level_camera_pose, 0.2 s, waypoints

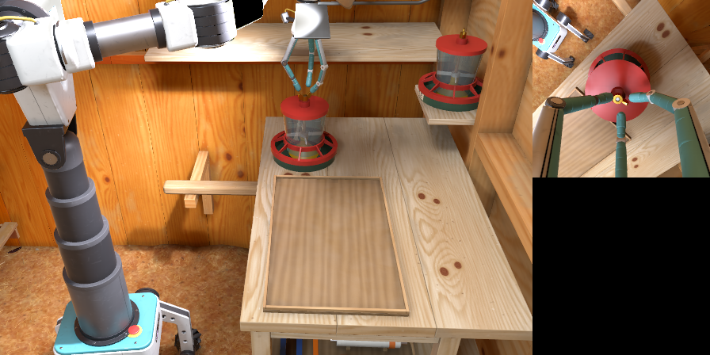R 94 623 1335, 0 100 0, 97 0 24, 29, tips 0 -21 199, 18 11 200, -18 10 200. Base. Camera 840, -1 57 82, 100 2 0
R523656584500600500597500524029t500500500i500500500m500500500 B500500500

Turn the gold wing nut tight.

R523656584499600500568500573029t500500499
